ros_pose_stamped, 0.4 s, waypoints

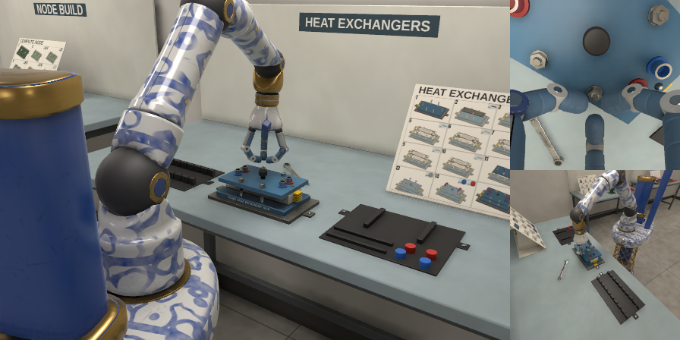R 566 -86 87, -5 4 -100, 28 96 3, 15, tips 0 -16 132, 13 8 132, -14 8 133. Base. Camera -546 -354 496, 91 24 -35, 25 -97 -1
pose: {position: {x: 0.5665, y: -0.0855, z: 0.0872}, orientation: {x: -0.140, y: -0.990, z: -0.018, w: 0.028}}
gripper: {position: 0.0147}
thumb: {thumb_x: 0.0000, thumb_y: -0.0155, thumb_z: 0.1323}
index: {index_x: 0.0129, index_y: 0.0076, index_z: 0.1325}
middle: {middle_x: -0.0135, middle_y: 0.0076, middle_z: 0.1327}
base: {forward: 0.0000, left: 0.0000, turn_left: 0.000}

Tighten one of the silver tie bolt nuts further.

pose: {position: {x: 0.5667, y: -0.0851, z: 0.0658}, orientation: {x: 0.052, y: -0.998, z: -0.025, w: 0.025}}
gripper: {position: 0.0149}
thumb: {thumb_x: 0.0000, thumb_y: -0.0156, thumb_z: 0.1323}
index: {index_x: 0.0136, index_y: 0.0081, index_z: 0.1324}
middle: {middle_x: -0.0129, middle_y: 0.0070, middle_z: 0.1328}
base: {forward: -0.0001, left: 0.0000, turn_left: 0.000}
